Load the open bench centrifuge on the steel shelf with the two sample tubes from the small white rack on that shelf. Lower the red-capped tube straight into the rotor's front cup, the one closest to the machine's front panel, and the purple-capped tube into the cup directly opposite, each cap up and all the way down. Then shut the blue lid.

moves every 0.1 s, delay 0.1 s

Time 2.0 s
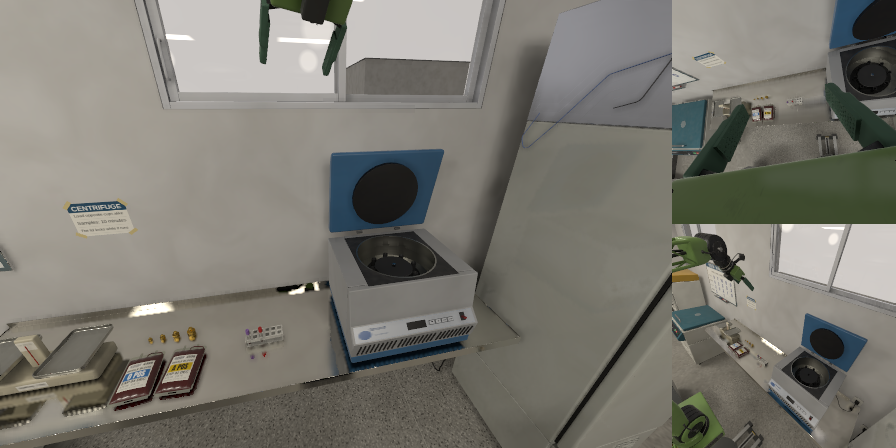C525 R481482386467568565593512534104e552471246

hold
B496500501
B486500504
B473500509
B461499513
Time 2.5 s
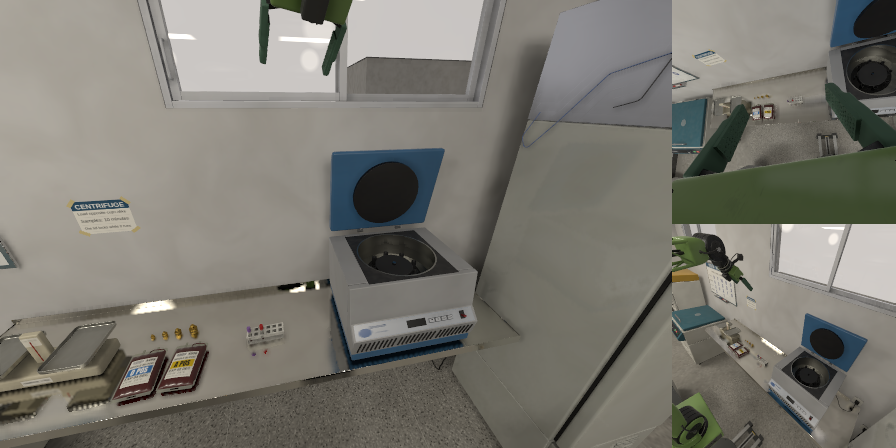C525 R481482387467568565593512534104e552471247

B452500515
B446501517
B444501518
B446502517
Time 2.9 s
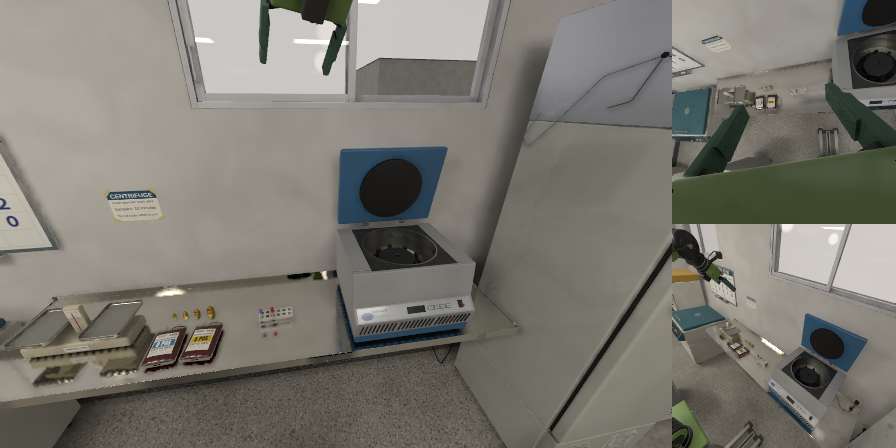C525 R481482387467568565593512534104e552471249

B451503516
B459503514
B469502510
B482502506
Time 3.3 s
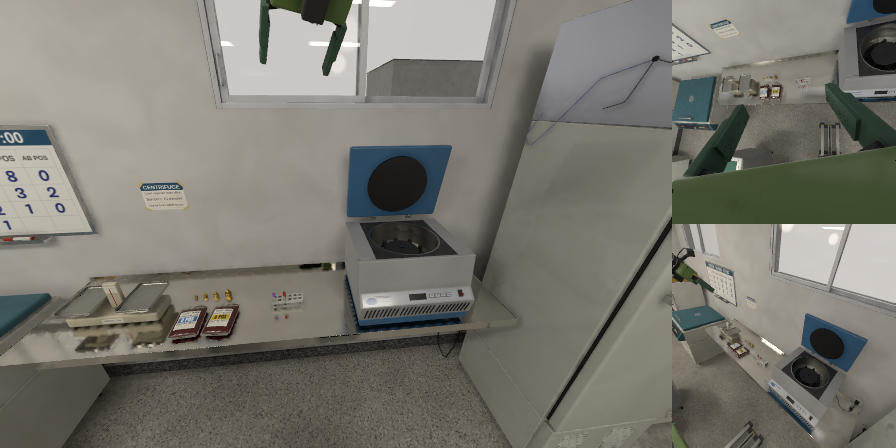C525 R481482386467568566593512534104e552471248

hold
hold
hold
hold
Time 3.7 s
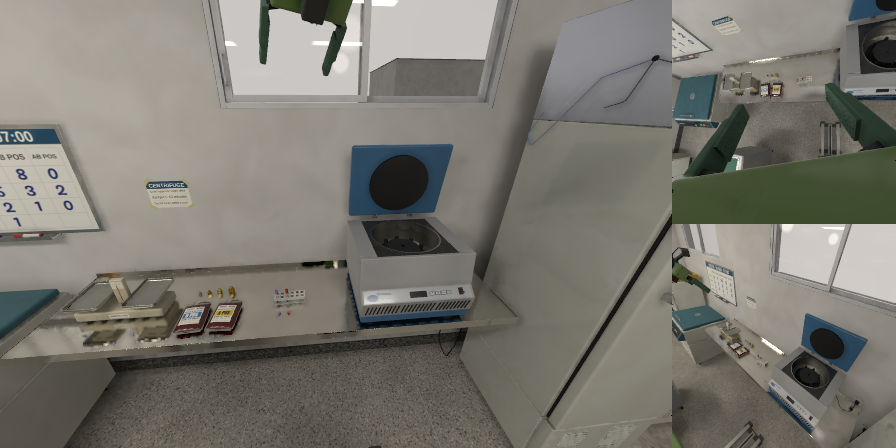C525 R481482387467568565593512534104e552471245

hold
hold
hold
hold
